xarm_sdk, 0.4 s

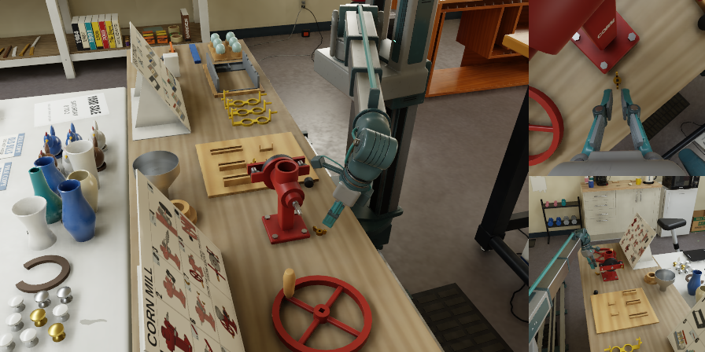R 538 721 52, 22 -26 -94, -77 -64 0, 14. Base. Camera 999 1444 771, -30 -76 -58, -93 38 -1
arm.set_servo_cartesian([537.5, 720.7, 52.4, -179.7, -20.1, -50.3])
arm.set_gripper_position(124)
base.move(0.0, 0.0, 0.0)

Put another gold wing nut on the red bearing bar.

arm.set_servo_cartesian([542.4, 715.3, 33.5, -179.7, -20.1, -49.8])
